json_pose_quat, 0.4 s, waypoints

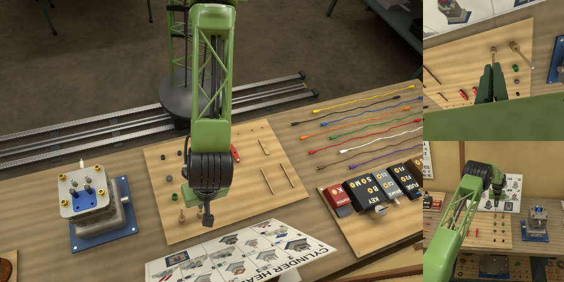R 1091 9 119, 0 0 -100, 30 -95 0, 4. Base. Camera 1339 -40 864, -53 9 -85, 4 100 9
{"arm": {"position": [1.091, 0.009, 0.119], "rotation": [0.001, 0.988, 0.154, 0.000], "gripper": 0.004}, "base": [0.000, 0.000, 0.000]}

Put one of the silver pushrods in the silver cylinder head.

{"arm": {"position": [1.091, 0.009, 0.126], "gripper": 0.000}}
